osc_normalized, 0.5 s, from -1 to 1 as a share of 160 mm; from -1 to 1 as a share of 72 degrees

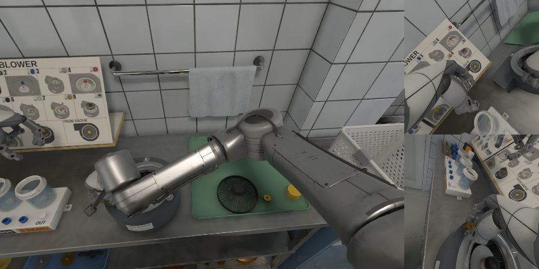R 451 257 115, -1 0 -100, 57 82 0, 19, tips 16 33 134, 27 67 135, 6 70 135, -11 47 60. L 530 437 278, 0 0 -100, -94 34 0, 40, tips 14 -22 134, 25 -79 135, 7 -79 135, -11 -43 71. Base. Camera 137 -3 665, 72 -7 -69, -9 -100 0

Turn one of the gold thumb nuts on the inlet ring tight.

[0.001, 0.002, -0.004, 0.002, 0.001, 0.007, 0.39, -0.009, -0.047, 0.003, -0.003, 0.067, 0.007, 0.007, 0.026, 0.001, 0.000, -0.004, 0.034, 0.000, 0.000, 0.000, 0.000, 0.000, 0.000, 0.22, 0.000, 0.000, 0.000, 0.000, 0.000, 0.000, 0.000, 0.000, 0.000, 0.000, 0.000, 0.000, 0.000, 0.000, 0.000]
